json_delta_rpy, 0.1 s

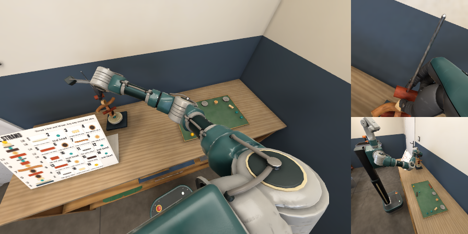R 699 112 244, 13 37 -92, 99 -7 11, 8, tips 15 31 124, 15 63 125, 7 44 67, -10 41 60, -22 40 54. Base. Head -28 55. Camera 119 -35 687, 51 -27 -82, -46 -89 0

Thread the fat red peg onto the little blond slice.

{"arm": {"position": {"x": 0.1, "y": -0.1, "z": -3.8}, "grip": 0.00, "thumb": {"thumb_x": -0.3, "thumb_y": -2.2, "thumb_z": 0.3}, "index": {"index_x": -0.7, "index_y": 3.2, "index_z": 1.0}}}
